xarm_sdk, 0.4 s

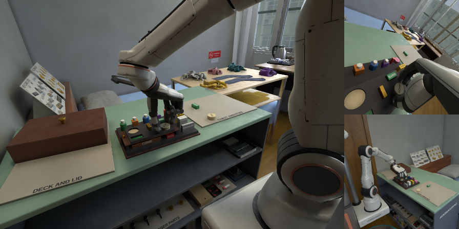R 505 141 77, 1 -2 -100, 50 -86 2, 51, tips 21 30 177, 34 101 178, 9 102 178, -14 57 93, -30 56 84. Base. Camera -72 372 419, 81 -38 -44, -44 -90 -5
arm.set_servo_cartesian([505.1, 141.4, 76.7, 178.8, 0.2, 30.3])
arm.set_gripper_position(315)
arm.move_thumb(21.4, 29.9, 177.0)
arm.move_index(34.1, 101.1, 177.6)
arm.move_middle(9.4, 102.2, 178.1)
arm.move_ring(-13.7, 57.0, 93.1)
arm.move_little(-30.1, 55.9, 84.2)
base.move(0.0, 0.0, 0.0)

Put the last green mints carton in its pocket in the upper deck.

arm.set_servo_cartesian([533.7, 100.1, 103.2, 178.5, 0.1, 26.7])
arm.set_gripper_position(291)
arm.move_thumb(21.4, 34.2, 177.0)
arm.move_index(34.1, 100.1, 178.6)
arm.move_middle(9.3, 99.2, 178.0)
arm.move_ring(-13.7, 57.1, 93.3)
arm.move_little(-29.8, 55.9, 84.2)
base.move(0.0, 0.1, 0.0)
